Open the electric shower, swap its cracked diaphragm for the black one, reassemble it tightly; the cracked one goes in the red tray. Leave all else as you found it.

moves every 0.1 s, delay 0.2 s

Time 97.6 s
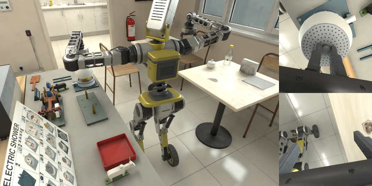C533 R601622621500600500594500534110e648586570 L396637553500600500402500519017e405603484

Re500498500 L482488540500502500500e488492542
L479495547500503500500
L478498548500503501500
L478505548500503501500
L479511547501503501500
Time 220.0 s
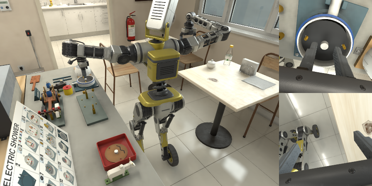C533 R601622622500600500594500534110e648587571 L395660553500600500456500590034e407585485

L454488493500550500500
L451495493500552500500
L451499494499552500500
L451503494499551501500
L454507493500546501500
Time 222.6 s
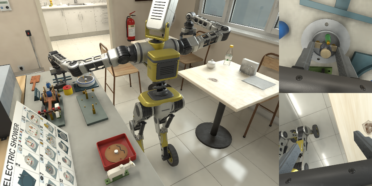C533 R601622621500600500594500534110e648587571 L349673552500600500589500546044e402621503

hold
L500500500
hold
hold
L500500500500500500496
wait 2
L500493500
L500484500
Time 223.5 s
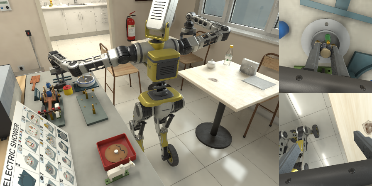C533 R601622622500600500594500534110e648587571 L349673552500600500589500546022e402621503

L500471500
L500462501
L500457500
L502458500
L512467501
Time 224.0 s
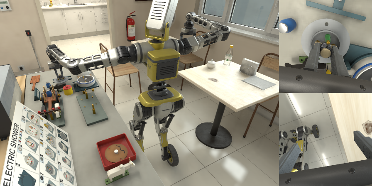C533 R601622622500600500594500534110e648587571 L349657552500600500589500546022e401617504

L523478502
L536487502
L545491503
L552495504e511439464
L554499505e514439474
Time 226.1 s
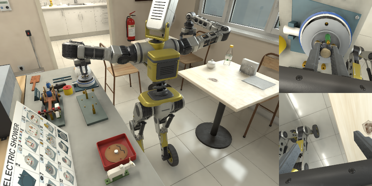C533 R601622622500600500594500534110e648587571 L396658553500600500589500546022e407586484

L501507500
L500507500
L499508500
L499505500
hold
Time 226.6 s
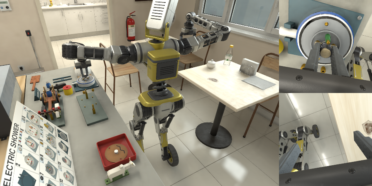C533 R601622622500600500594500534110e648587571 L396662553500600500589500546022e407587484

hold
L501500500500500500522
hold
L500500500
hold
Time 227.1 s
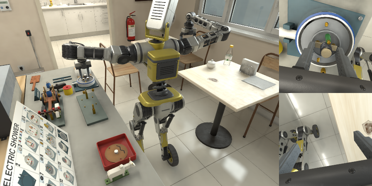C533 R601622622500600500594500534110e648587571 L397663553500600500589500546044e407587484

L500498500
L500490500
L501480499
L504474495500497500500
L509474488500494500486
L519482476500487500500
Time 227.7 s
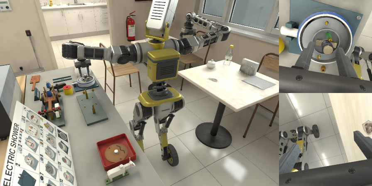C533 R601622622500600500594500534110e648587571 L397657552500600500589500546044e408584482

L528491466500481500500
L532502462500479500500
L530513464500478499500
L523527472500479499500
L515535481500481500500
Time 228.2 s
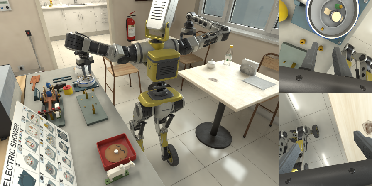C533 R601622621500600500594500534110e648587571 L409652536500600500571500570030e424568470

L508532490499487500500
L503523496499494500500
L501513500500498500500
hold
hold
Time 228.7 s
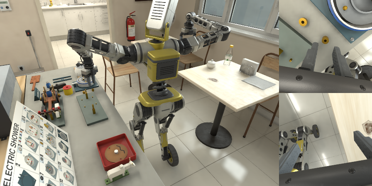C533 R601622622500600500594500534110e648587571 L414666529500600500552500585030e422567472

hold
L499505500
L499512499
L499518499
L499519500
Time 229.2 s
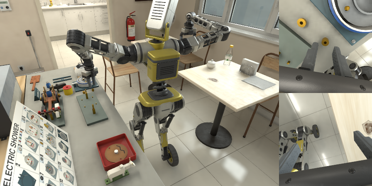C533 R601622622500600500594500534110e648587571 L414670529500600500552500586030e420569474

L500516500
L500511500
L500505500
hold
hold
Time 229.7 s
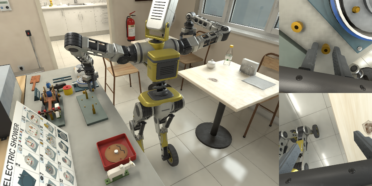C533 R601622622500600500594500534110e648587571 L414677529500600500552500586030e416573476

L500500500500500500470
hold
hold
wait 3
L500493500
L500483500
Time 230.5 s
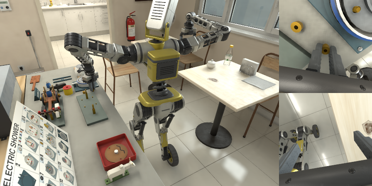C533 R601622622500600500594500534110e648587571 L414677529500600500552500586016e416573476

L500471501
L499461502500497500500
L493457509500490500500
L486459517500484499500
L477468527500480499500
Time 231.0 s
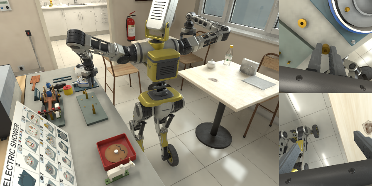C533 R601622621500600500594500534110e648587571 L413663530499600500548500588016e424566472

L471480535500479500500
L468491540500478500500
L467499540500478500500e466531527
L468504539500480501500e468538527
L471508536500483501500e471549524
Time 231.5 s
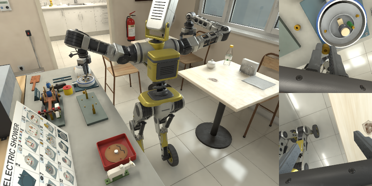C533 R601622622500600500594500534110e648587571 L400650547501600499513500599016e412574482

L479511526501488501500e479546519
L488513514501494501500e489534510
L495508506500498501500
hold
hold
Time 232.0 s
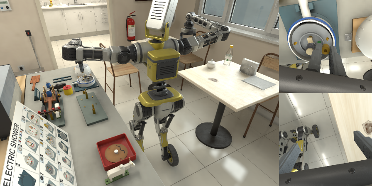C533 R601622621500600500594500534110e648587571 L390656561500600500490500599016e403594491

hold
L499508500
L499516501
L500518501
L500513500
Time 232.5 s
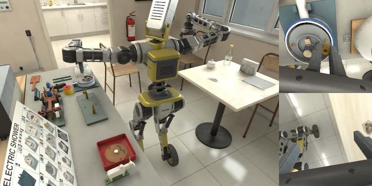C533 R601622621500600500594500534110e648587571 L389658562500600499490501599016e403597491

L500510500
L500509500
L500506500
hold
hold
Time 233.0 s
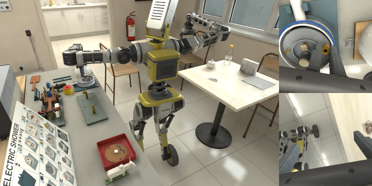C533 R601622622500600500594500534110e648587571 L389665562500600499490501599016e403600492

L500500500501524499500
L500500500501549499500
L500500500500558500500
L500500500500558500500
L500500500500558500500
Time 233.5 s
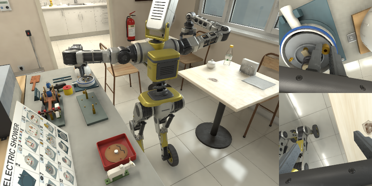C533 R601622622500600500594500534110e648587571 L389665562500600500535500594016e403599491

L500500500500558500500e499511499
L500500500500559500500
L500500500500555500500
L500500500500534500500
L500500500500509500510
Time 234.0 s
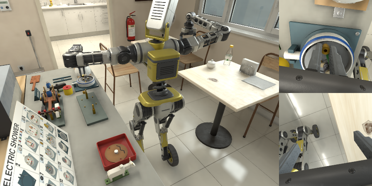C533 R601622621500600500594500534110e648587571 L389665562500600500599500513016e403602491

L500500500500479500500
L500500500500455500500
L500500500500445500500
L500500500500444500500
L500500500500443500500
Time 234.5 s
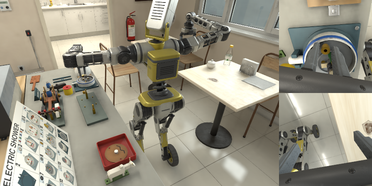C533 R601622622500600500594500534110e648587571 L389665562500600500593500537026e403602491

L500500500500443500500
L500500500500443500500
L500500500500447500500
L500501500500466500500
L500501500500491500474
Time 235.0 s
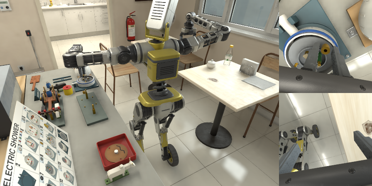C533 R601622622500600500594500534110e648587571 L389665562500600500515500599026e403603491

L500500500500522500500
L500500500500545500500
L500500500500555500500
L500500500500557500500
L500500500500557500500
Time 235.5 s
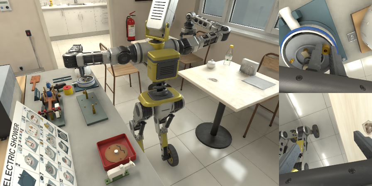C533 R601622622500600500594500534110e648587571 L389665562500600500538500593016e403603491

L500500500500557500500
L500500500500557500500
L500500500500553500500
L500500500500534500500
L500500500500509500510
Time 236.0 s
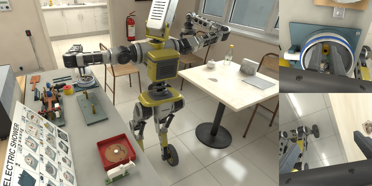C533 R601622622500600500594500534110e648587571 L389665562500600500597500523016e403603491

L500500500500479500509
L500500500500455500500
L500500500500445500500
L500500500500443500500
L500500500500443500500
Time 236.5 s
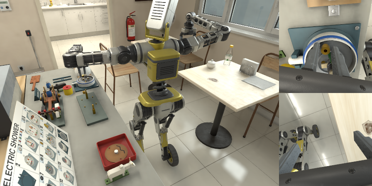C533 R601622622500600500594500534110e648587571 L389665562500600500593500536025e403603491

L500500500500443500500
L500500500500443500500
L500500500500447500500
L500500500500466500500
L500500500500491500475
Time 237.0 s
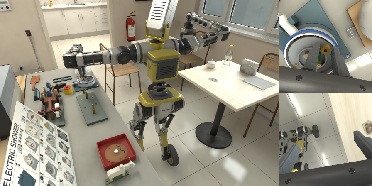C533 R601622622500600500594500534110e648587571 L389665562500600500515500599025e403603491

L500500500500522500500
L500500500500545500500
L500500500500555500500
L500500500500557500500
L500500500500557500500
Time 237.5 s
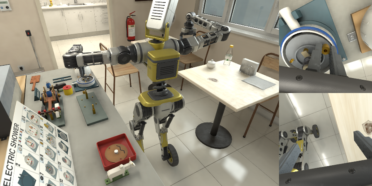C533 R601622621500600500594500534110e648587571 L389665562500600500538500593016e403603491

L500500500500557500500
L500500500500557500500
L500500500500553500500
L500500500500534500500
hold
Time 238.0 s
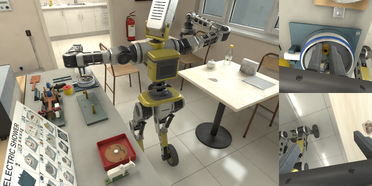C533 R601622622500600500594500534110e648587571 L389665562500600500599500513016e403602491

hold
hold
L500500500500477500510
L500500500500453500509
L500500500500444500500
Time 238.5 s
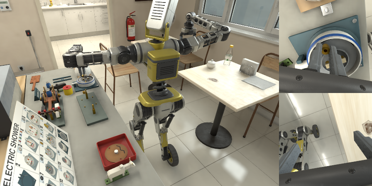C533 R601622622500600500594500534110e648587571 L389665562500600500600500493016e403602491

L500500500500443500500
L500500500500443500500
L500500500500443500500
L500500500500443500500
L500500501500447500500
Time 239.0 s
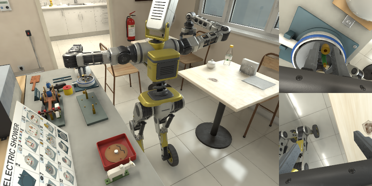C533 R601622622500600500594500534110e648587571 L389665562500600500554500584025e403603491

L500500501500466500500
L500500500500491500475
L500500500500522500500
L500501500500545500500
L500501500500555500500
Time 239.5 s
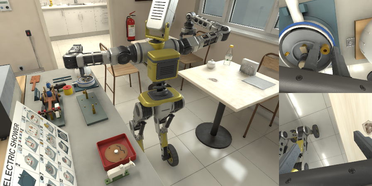C533 R601622622500600500594500534110e648587571 L389665562500600500500500600016e403604491

L500501500500557500500
L500501500500557500500
L500501500500557500500
L500501500500557500500
L500501500500553500500
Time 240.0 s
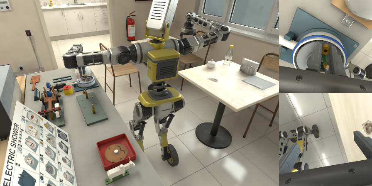C533 R601622621500600500594500534110e648587571 L389665562500600500579500561016e403603491

L500501500500534500500
L500501500500509500510
L500501500500479500500
L500501500500455500500
L500500500500444500500
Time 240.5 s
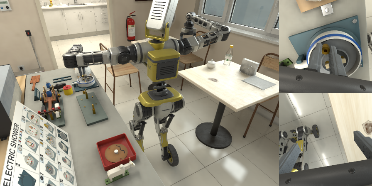C533 R601622621500600500594500534110e648587571 L389665562500600500600500499026e403603491

L500499500500443500500
L500499500500443500500
L500500500500443500500
L500500500500443500500
L500500500500447500500
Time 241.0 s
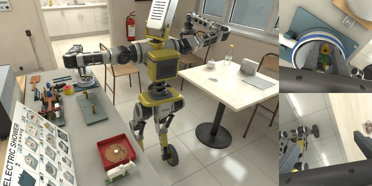C533 R601622622500600500594500534110e648587571 L389665562500600500553500585026e403603491

L500500500500466500500
L500500500500491500474
L500500500500522500500
L500500500500545500500
L500500500500555500500
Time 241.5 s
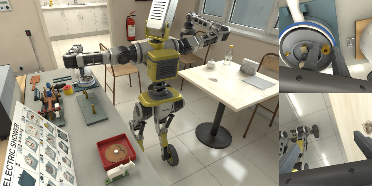C533 R601622622500600500594500534110e648587571 L389665562500600500500500600016e403603491

L500500500500557500500
L500500500500557500500
L500500501500557500500
L500500501500557499500
L500500500500553499500
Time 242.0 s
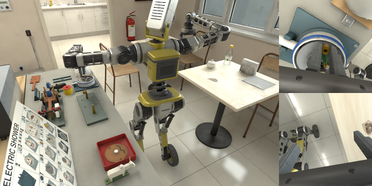C533 R601622621500600500594500534110e648587571 L389665561500600500585500552016e403603491

L500500500500534500500
L500500500500509500510
L500500500500479500509
L500500500500455500500
L500500500500445500500
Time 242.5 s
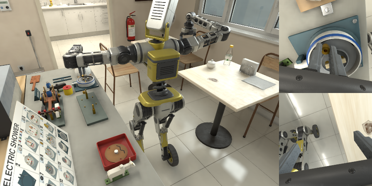C533 R601622622500600500594500534110e648587571 L389665562500600500600500495026e403604491

L500500500500443500500
L500500500500443501500
L500500500500443500500
L500500500500443500500
L500500500500447500500
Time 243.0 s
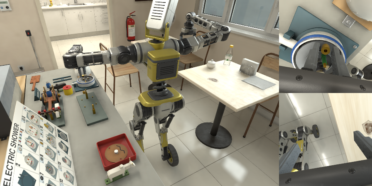C533 R601622622500600500594500534110e648587571 L389665562500600500562500578025e403603491

L500500500500467500500
L500500500500488500500
hold
L500500500500500500500
L500500500500504500475
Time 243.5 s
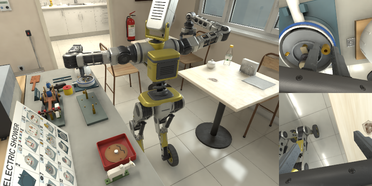C533 R601622622500600500594500534110e648587571 L389665562500600500495500600025e403603491

L500500500500523500500
L500500500500545500500
L500500500500555500500
L500500500500557500500
L500500500500557500500
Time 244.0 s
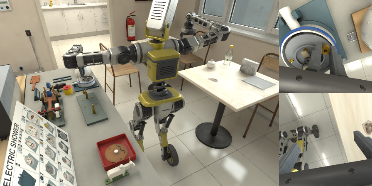C533 R601622622500600500594500534110e648587571 L389665562500600500538500592016e403603491

L500500500500557500500
L500500500500557500500
L500500500500553500500
L500500500500533500500
L500500500500509500510
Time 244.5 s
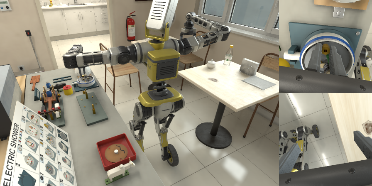C533 R601622621500600500594500534110e648587571 L389665562500600500599500513016e403603491

L500500500500479500509
L500500500500455500500
L500500500500445500500
L500500500500443500500
L500500500500443500500
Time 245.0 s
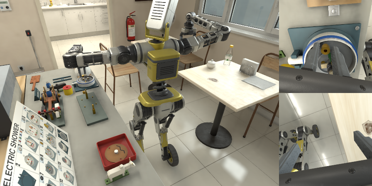C533 R601622622500600500594500534110e648587571 L389665562500600500593500536025e403603491

L500501500500443500500
L500501500500443500500
L500500500500447500500
L500500500500466500500
L500500500500491500475
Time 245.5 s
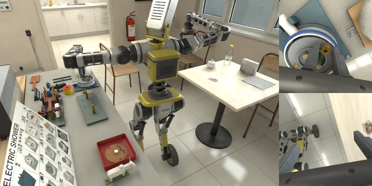C533 R601622622500600500594500534110e648587571 L389665562500600500515500599025e403604491

L500500500500522500500
L500500500500545500500
L500500500500555500500
L500500500500557500500
L500500500500557500500
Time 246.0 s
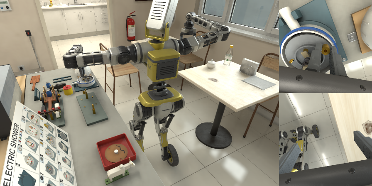C533 R601622622500600500594500534110e648587571 L389665562500600500538500593017e403604491

L500500500500557500500
L500500500500557499500
L500500500500553499500
L500500500500534500500
L500500500500509500510
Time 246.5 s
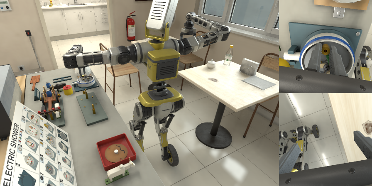C533 R601622622500600500594500534110e648587571 L389665562500600500599500513017e403603491

L500500500500478500508
L500500500500455500500
L500500500500445500500
L500500500500443500500
L500500500500443500500
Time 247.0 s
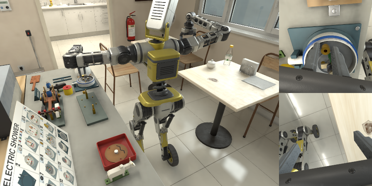C533 R601622621500600500594500534110e648587571 L389665562500600500593500536025e403604491

L500500500500443500500
L500500500500443500500
L500500501500447500500
L500500501500467500500
L500500500500492500475
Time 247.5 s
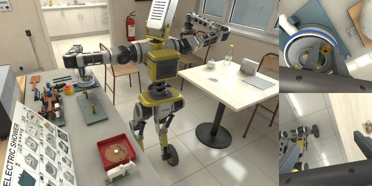C533 R601622622500600500594500534110e648587571 L389665562500600500514500599025e403604491

L500500500500522500500
L500500500500545500500
L500500500500555500500
L500500500500557500500
L500500500500557500500
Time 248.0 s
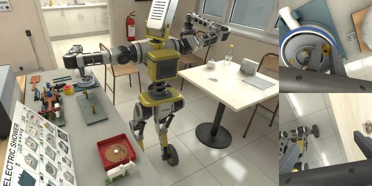C533 R601622621500600500594500534110e648587571 L389665562500600500538500592017e403604491

L500500500500557500500
L500500500500557500500
L500500500500553500500
L500500500500533500500
L500500500500512500500
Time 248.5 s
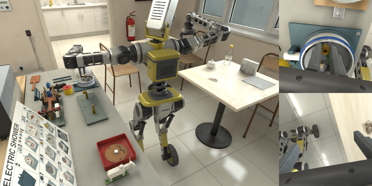C533 R601622622500600500594500534110e648587571 L389665562500600500599500512017e403604491

hold
hold
L500500500500476500510
L500499500500453500508
L500499500500444500500
